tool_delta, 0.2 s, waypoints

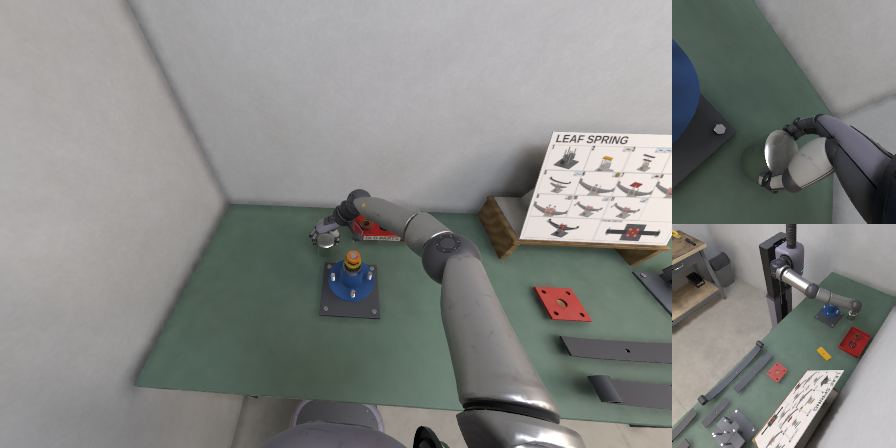R -33 598 445, 0 100 0, -100 0 5, 51, tips 12 8 105, 20 71 105, 6 72 105, -8 35 48. Base. Head 4 49. Camera 645, 0 75 66, 100 0 0

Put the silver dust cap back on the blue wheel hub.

R500499496500500500485t501521497i499488499m500489498r500500500 B500500500
